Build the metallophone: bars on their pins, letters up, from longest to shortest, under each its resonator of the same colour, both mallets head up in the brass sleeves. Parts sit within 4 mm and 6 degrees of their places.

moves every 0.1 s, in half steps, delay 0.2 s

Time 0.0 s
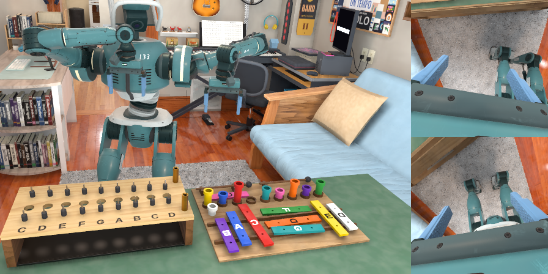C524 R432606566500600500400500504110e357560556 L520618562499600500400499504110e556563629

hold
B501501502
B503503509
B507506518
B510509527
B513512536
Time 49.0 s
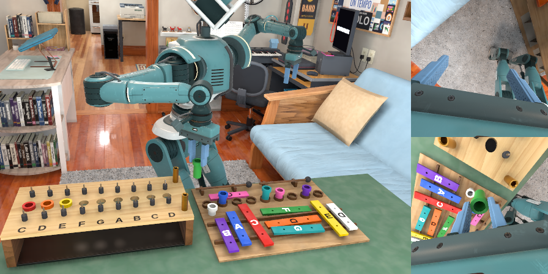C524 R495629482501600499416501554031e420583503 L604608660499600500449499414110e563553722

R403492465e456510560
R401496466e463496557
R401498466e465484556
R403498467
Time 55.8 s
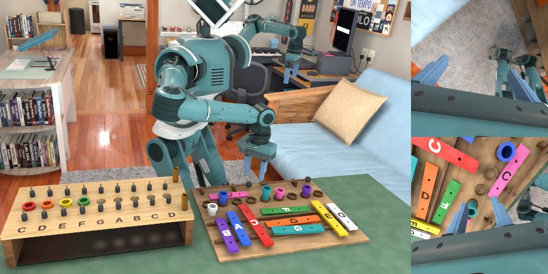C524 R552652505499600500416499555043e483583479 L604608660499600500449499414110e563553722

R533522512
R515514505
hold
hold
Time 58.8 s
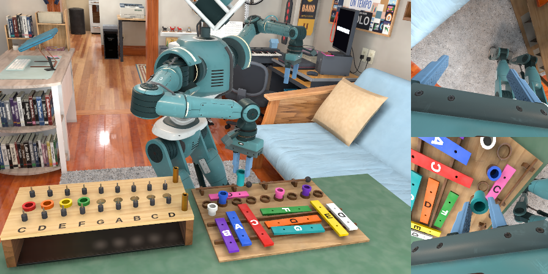C524 R531643497501600500416501555031e457581481 L604608660499600500449499414110e562554722

R408456463
R408456463
R406456464
R406456464
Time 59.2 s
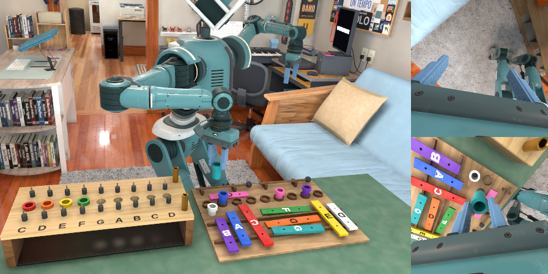C524 R511633489501600500416501555031e435581491 L604608660499600500449499414110e562554722

R406460464e435518558
R404466463e445522556
R401484462e445508560 Le500498500
R399500461e448492566
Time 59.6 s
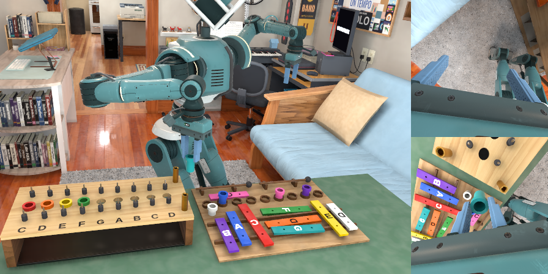C524 R490624481501600500416501555031e419585504 L604608660499600499449499414110e563554722

R399508461499500503500e455476563
R399510461e460480560
R400508460e470492552
R400510460e478502544
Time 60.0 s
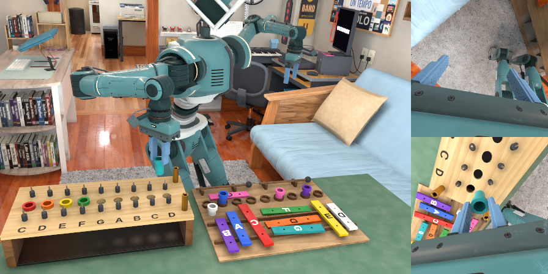C524 R467625472500600500416500554031e409582518 L604608660499600500449499414110e562553722

R399516461e481504538
R403522461e487502530
R413530465e492504521
R427536472e495504513
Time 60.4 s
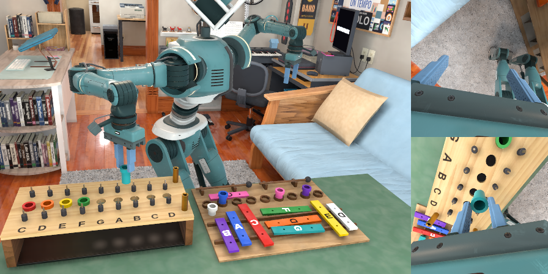C524 R445629463500600500416500555031e405582527 L604608660499600500449499414110e562553722

R453540481e497504508
R476538489e499506503
R491522495e501506502 Le500494500
hold
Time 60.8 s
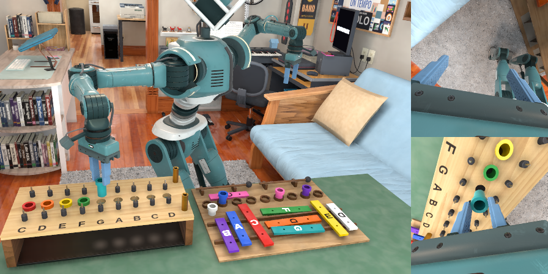C524 R433637459500600500416500555031e404583528 L604608660499600500449499414110e562554722

hold
hold
hold
hold
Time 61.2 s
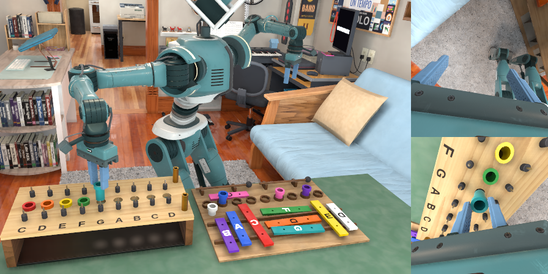C524 R433638459499600500416500555031e404584528 L604608660499600500449499414110e562553722

R501504502
R502508504501502502500
R499510503
R500510500500500500500
R500512500
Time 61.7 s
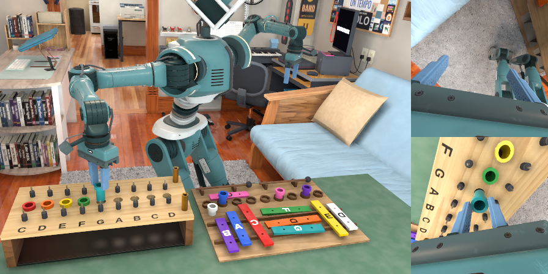C524 R433639459499600500417499555031e404584528 L604608660499600500449499414110e562553722

R500514500
R500524500
R500534500
R500536500
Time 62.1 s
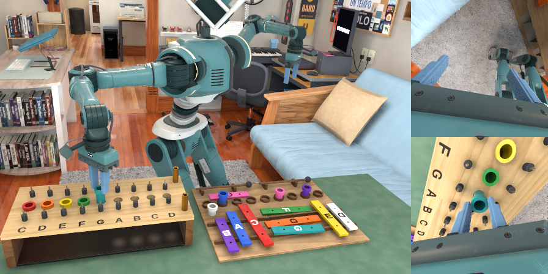C524 R433643459499600500417499555031e404584528 L604608660499600500449499414110e562553722

R500532500e502516499
R500518500e502514499
R500506500e500504500
Re500500500
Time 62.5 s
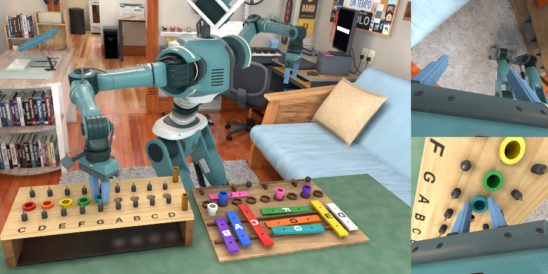C524 R433650459499600500417499555031e404586528 L604608660499600500449499414110e562552722

hold
hold
R500500500500500500510
R500498500500500500508
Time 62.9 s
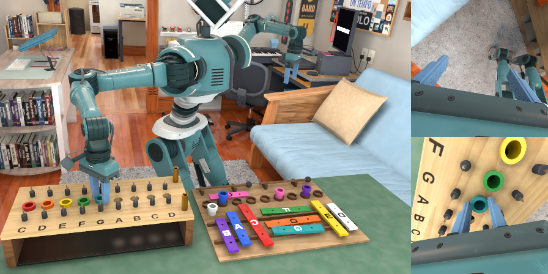C524 R433650459499600500417499555031e404586528 L604608660499600500449499414110e562553722

hold
hold
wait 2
R500472500
R506446504
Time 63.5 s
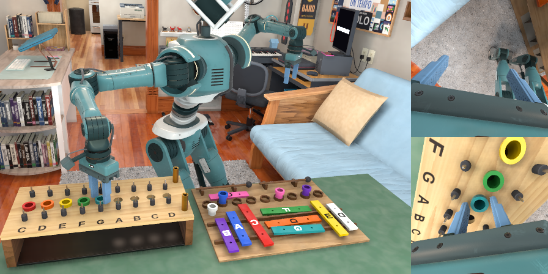C524 R433649459499600500417499555039e404586528 L604608660499600500449499414110e562553722

R537446517
R569458529500500500504e502498495
R587472537
R593484541
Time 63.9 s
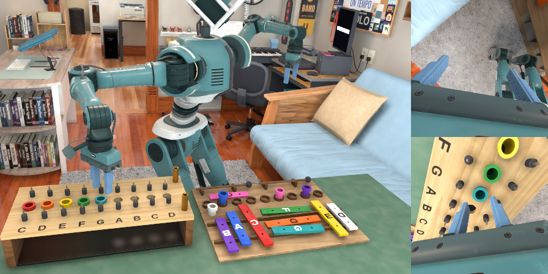C524 R439640462499600500417499555039e404584528 L604608660499600500449499414110e562553722

R596488542
R596488542e516502465
R599490543e522508456
R598492541
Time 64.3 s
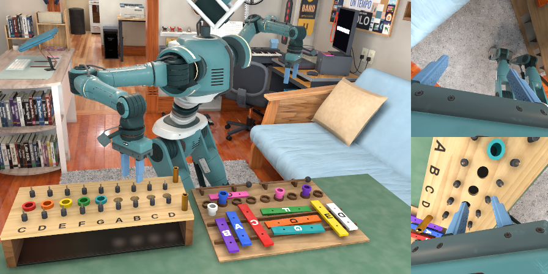C524 R460636471499600500417499555043e407583522 L604608660499600500449499414110e562553722

R598492541
R596494542
R596498542
R596504542
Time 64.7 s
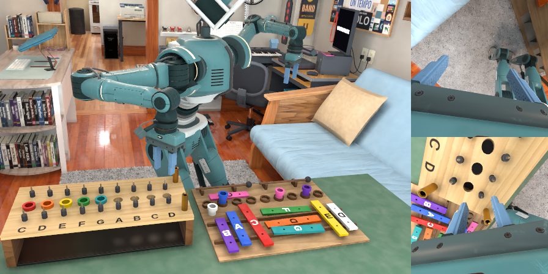C524 R482634480499600500417499555043e415582509 L604608660499600500449499414110e562553722

R593522539
R587544537
R579558534499500498500
R574564532
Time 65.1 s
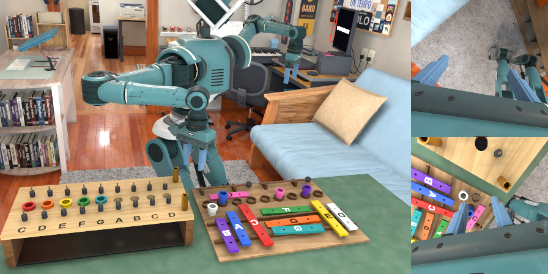C524 R502637489499600500417499555043e430580494 L604608660499600500449499414110e562553722

R566564528
R558560525
R542550517
R525538509
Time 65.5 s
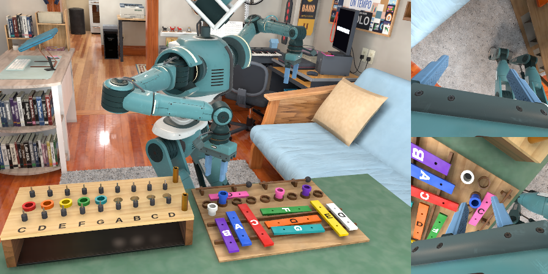C524 R518651497499600500416499555043e447582485 L604608660499600500449499414110e562553722

R510520504
R503506501
R500500500
hold
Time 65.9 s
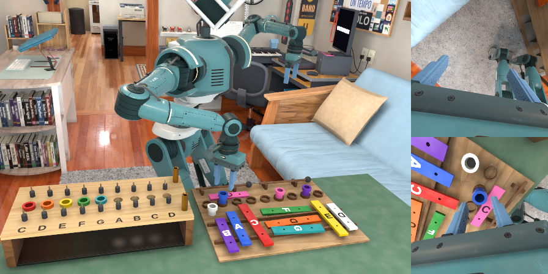C524 R523658499499600500417500555043e452584483 L604608660499600500449499414110e562553722

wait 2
R501510502501498497500
R501524502
R500530500
R500530500
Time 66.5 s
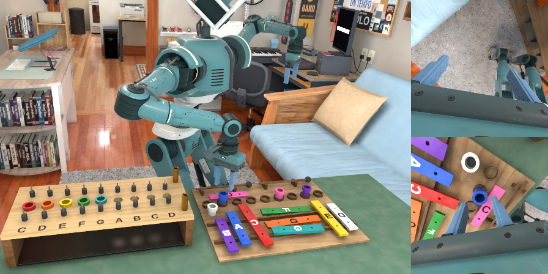C524 R523660499501600500416500554043e452584483 L604608660499600500449499414110e562553722

R500526500
R500520500
R500510500
hold
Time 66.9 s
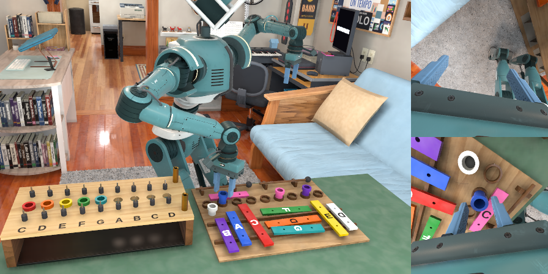C524 R523666499500600500416500554043e454585483 L604608660499600500449499414110e562553722

R500500500
R500500500500500500481
hold
hold
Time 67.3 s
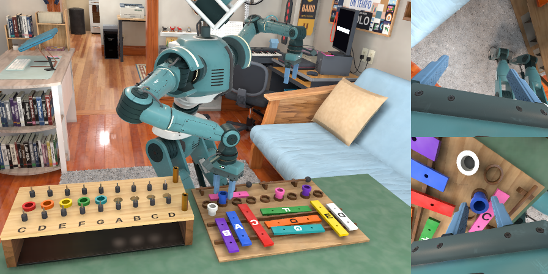C524 R523667499501600500416500554038e454586482 L604608660499600500449499414110e562553722

hold
hold
hold
R500500500500500500504
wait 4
R497472499
R492444497
R470428487
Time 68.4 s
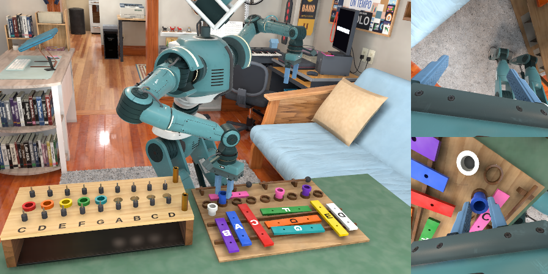C524 R523666499500600500416500554031e453585483 L604608660499600500449499414110e562553722

R449424476
R436422473
R434424472e423494544
R433426470e430504545 Le501506502
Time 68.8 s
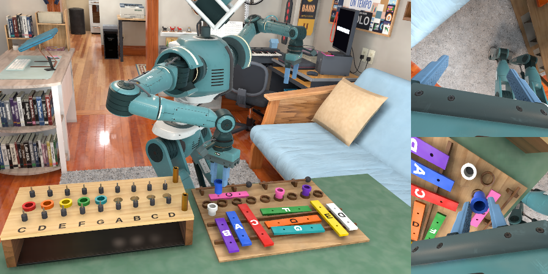C524 R515650495501600500416501554031e438581489 L604608660499600500449499414110e562553722

R432426468e437506546
R429430467e446508547
R424440465e450510547
R418460461e454512550
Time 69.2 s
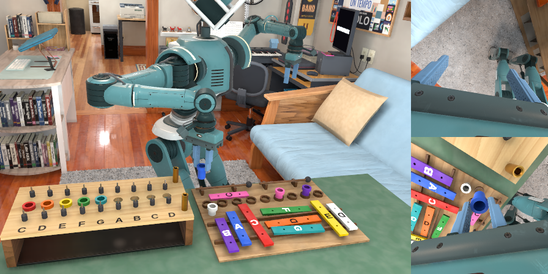C524 R500633488501600500416501554031e423582500 L604608660499600500449499414110e563554723

R410480458e454512554 Le497492499
R405496456e459510557
R404506454e460494558
R405510456499502503500e467480551
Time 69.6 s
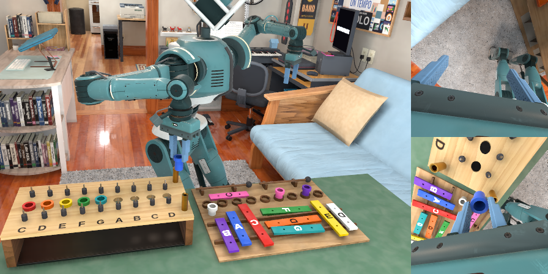C524 R481625479501600500416501554031e413585512 L604608660499600499449499414110e562553722

R407510455e475484543
R405510456e480500539
R408512457e488502527
R424530465e493504518
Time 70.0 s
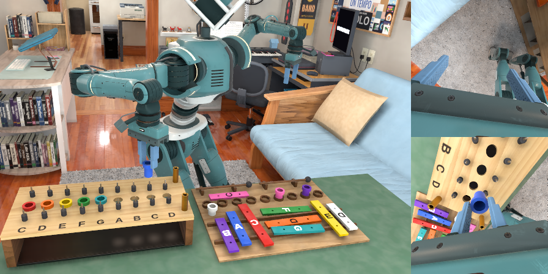C524 R460627469500600500416500555031e406582523 L604608660499600500449499414110e562553722

R443546474
R470548485
R491542495
R500524500
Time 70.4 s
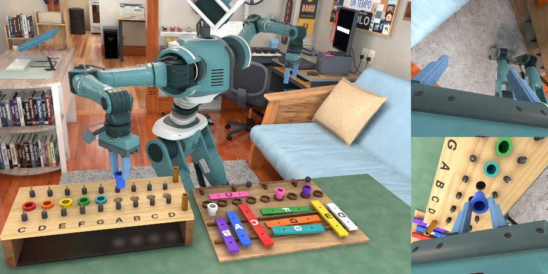C524 R445635462500600500417500555031e405583526 L604608660499600500449499414110e562553722

hold
hold
hold
R503508501
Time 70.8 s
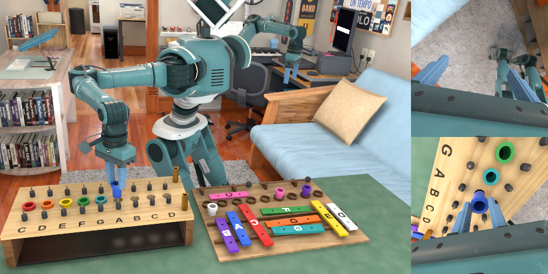C524 R444639462500600500416500555031e405583526 L604608660499600500449499414110e562553722

R503518503
R503518501
R500512500
R500510500
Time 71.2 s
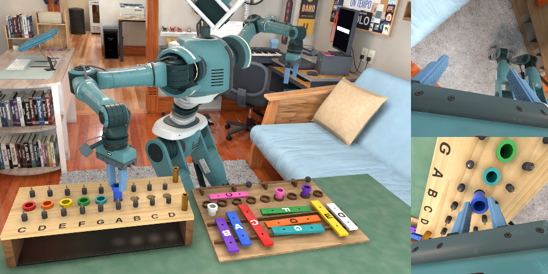C524 R445642462499600500416500555031e405583526 L604608660499600500449499414110e562553722

R500514500e499510503
R500522500
R500528500
R500530500
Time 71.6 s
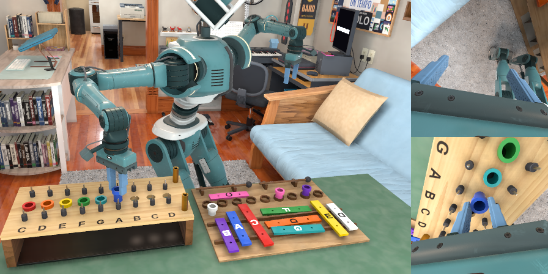C524 R445646462500600500416500555031e405585526 L604608660499600500449499414110e562553722

R500526500
R500514500
hold
hold
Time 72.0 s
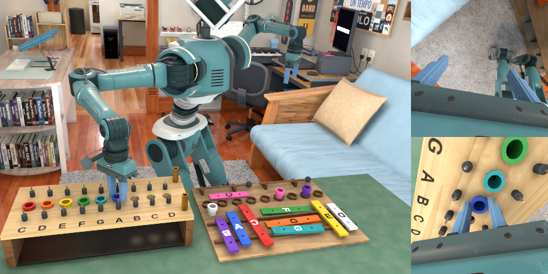C524 R445651462499600500416500555031e405585525 L604608660499600500449499414110e562553722

R500500500500500500510
R500500500500500500508
hold
hold
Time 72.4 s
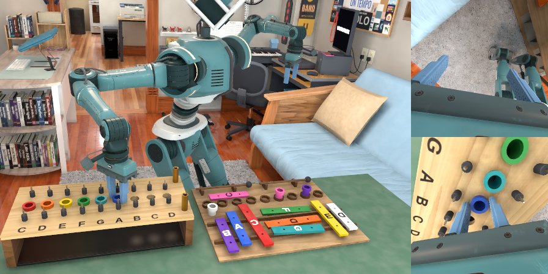C524 R445651462499600500416500555041e405585526 L604608660499600500449499414110e562553722

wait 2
R502472499
R507444501e499498503
R530436513
R560444523500500500504
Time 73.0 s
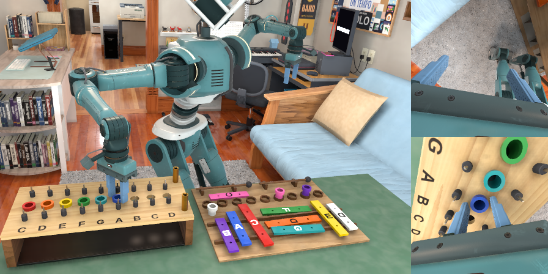C524 R445646462500600500416500555039e405585526 L604608660499600500449499414110e562553722

R584464529
R595482534e520502461
R600490536
R601490538
